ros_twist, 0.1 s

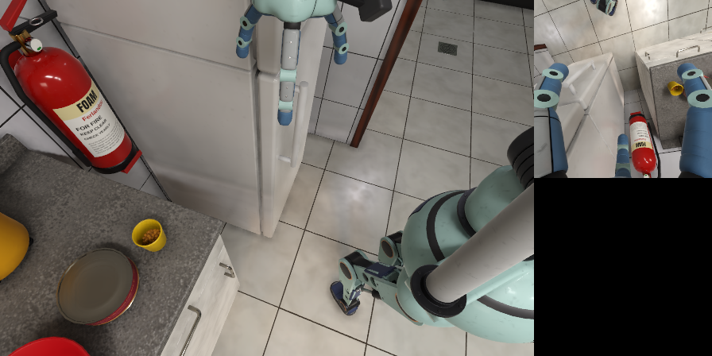R 233 360 1245, 0 0 -100, 0 100 0, 142, tips 0 -82 147, 71 41 147, -71 41 147. Camera -58 523 1510, 47 -21 -86, -41 -91 0

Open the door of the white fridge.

twist: {linear: {x: 0.000, y: 0.000, z: 0.000}, angular: {x: 0.00, y: 0.00, z: 0.00}}
gripper: {position: 0.142}
thumb: {thumb_x: 0.000, thumb_y: 0.000, thumb_z: 0.000}
index: {index_x: 0.000, index_y: 0.000, index_z: 0.000}
middle: {middle_x: 0.000, middle_y: 0.000, middle_z: 0.000}
